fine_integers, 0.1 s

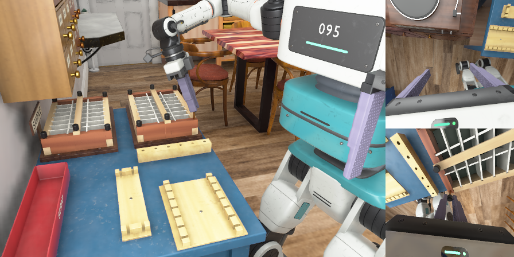R 225 -398 857, -25 24 -94, -68 -73 0, 17. L 330 290 1029, 0 0 -100, 0 -100 0, 128. Base. Camera 676 406 1263, -43 -77 -47, -87 49 0
22518,-39793,85747,-27628,10889,4896,1667,33027,28981,102917,-31416,1,2,12800,0,0,0

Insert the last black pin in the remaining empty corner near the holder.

22501,-39799,83714,-27643,10898,4829,763,33021,28985,102916,-31416,-2,2,12800,-6,1,-1
